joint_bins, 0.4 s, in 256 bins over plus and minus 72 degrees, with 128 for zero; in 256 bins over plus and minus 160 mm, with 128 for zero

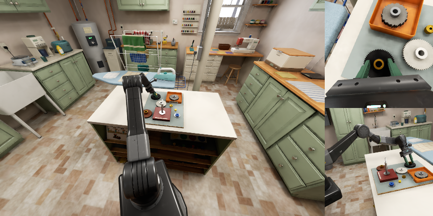R joints 9 74 35 -31 72 -84, 771 -276 42, -5 -49 -87, -100 8 0, 52. Torso joints 481. Camera -88 -30 669, 70 -26 -67, -35 -94 0

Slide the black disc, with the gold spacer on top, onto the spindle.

128 128 128 128 127 128 27 128
